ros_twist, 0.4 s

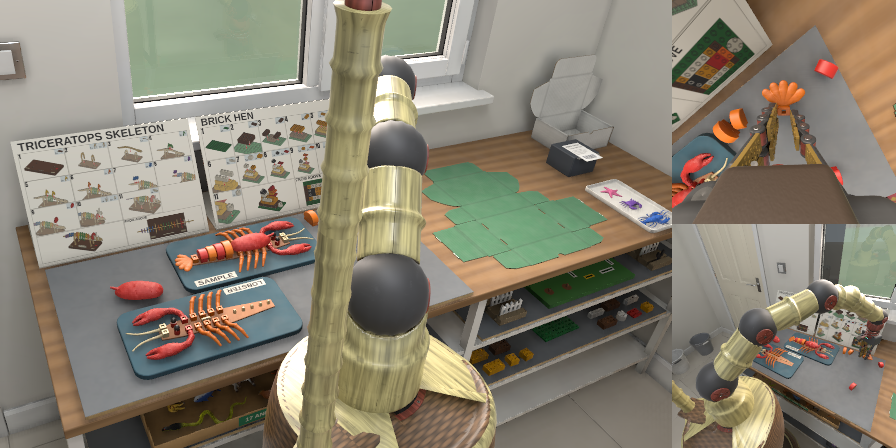R 579 -533 68, 0 -1 -100, -76 -65 0, 19. Base. Camera -407 604 1000, 56 -61 -56, -69 -72 9

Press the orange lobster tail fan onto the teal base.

twist: {linear: {x: -0.056, y: 0.158, z: 0.095}, angular: {x: 0.00, y: -0.02, z: -0.44}}
gripper: {position: 0.000}
cmd_vel: {linear: {x: 0.000, y: 0.000}, angular: {z: 0.000}}
